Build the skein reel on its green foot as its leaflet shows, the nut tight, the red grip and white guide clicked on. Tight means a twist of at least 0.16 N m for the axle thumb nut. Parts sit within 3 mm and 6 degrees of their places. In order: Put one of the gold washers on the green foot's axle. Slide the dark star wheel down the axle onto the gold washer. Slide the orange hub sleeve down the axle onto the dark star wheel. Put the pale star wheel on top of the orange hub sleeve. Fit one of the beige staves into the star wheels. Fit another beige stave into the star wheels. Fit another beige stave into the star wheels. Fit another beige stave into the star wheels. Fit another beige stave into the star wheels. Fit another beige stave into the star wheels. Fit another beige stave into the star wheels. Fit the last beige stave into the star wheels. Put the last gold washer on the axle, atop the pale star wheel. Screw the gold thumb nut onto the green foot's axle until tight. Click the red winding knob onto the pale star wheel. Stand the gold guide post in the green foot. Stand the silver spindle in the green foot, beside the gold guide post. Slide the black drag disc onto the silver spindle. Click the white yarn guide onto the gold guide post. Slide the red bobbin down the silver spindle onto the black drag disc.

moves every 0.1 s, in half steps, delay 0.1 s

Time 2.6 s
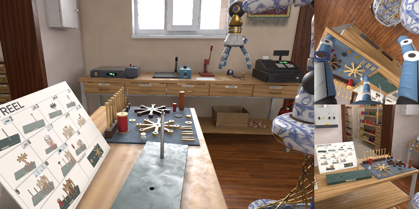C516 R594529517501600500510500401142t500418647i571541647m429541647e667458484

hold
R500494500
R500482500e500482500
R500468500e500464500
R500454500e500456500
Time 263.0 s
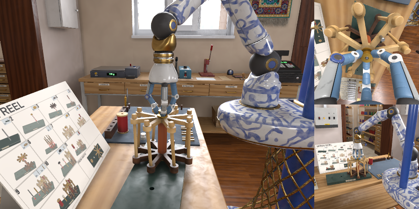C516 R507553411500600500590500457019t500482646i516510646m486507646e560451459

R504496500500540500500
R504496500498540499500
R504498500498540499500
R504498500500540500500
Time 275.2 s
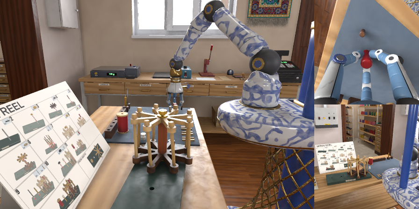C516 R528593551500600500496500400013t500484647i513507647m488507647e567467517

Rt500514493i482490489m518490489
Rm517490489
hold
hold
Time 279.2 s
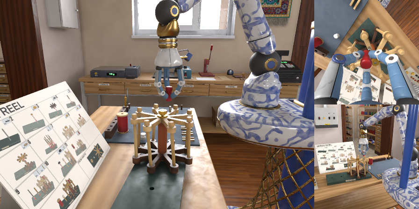C516 R512543423504600501511501401011t500485646i512506646m489506646e572444462

hold
R500500500m514488490
hold
hold
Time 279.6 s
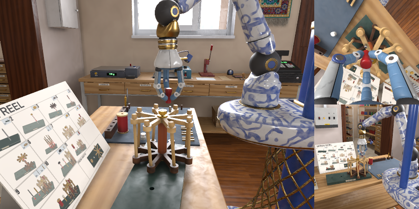C516 R512543421504600500511500401011t500485646i512506646m489506646e570445461

R503502502
R506504506
R507506507
R506506506
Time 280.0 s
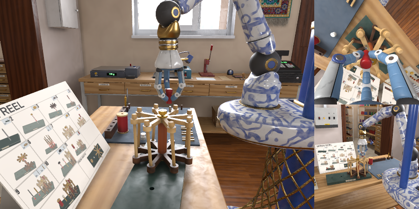C516 R512544422503600500510500401011t500485646i512506646m489506646e571445461

R504506505
R504508505
R503510502
R502510501
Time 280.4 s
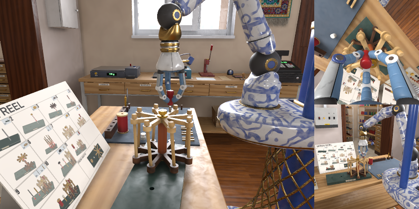C516 R513546422503600500511500401011t500485646i512506646m489506646e571444462

R502510501
R502510501
R500510500
R500510500
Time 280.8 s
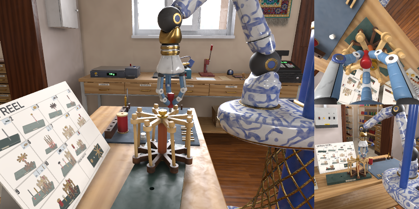C516 R514548423504600500511500401011t500485646i512506646m489506646e570445462

R500506500
hold
hold
Rt500517491i481488487m518487488
R500504500t500522488i476485482m523484483
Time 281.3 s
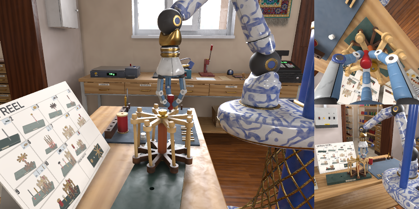C516 R514549422504600500511500401011t500485646i512506646m489506646e569445462

R500508500t500522487i475484481m524484482
R500510500
R500510500
R502510501
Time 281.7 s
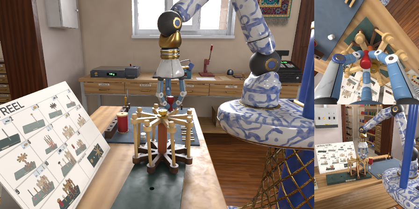C516 R513550422504600500511500401010t500485646i511506646m490506646e569446461

R501510503
R499510502
R500512500
R500516500
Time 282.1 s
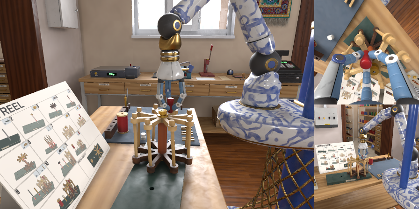C516 R513552423503600500511500401010t500485646i511506646m490506646e568446461

R501518498
R501520498
R502518501i477484483m522483483
R500498500
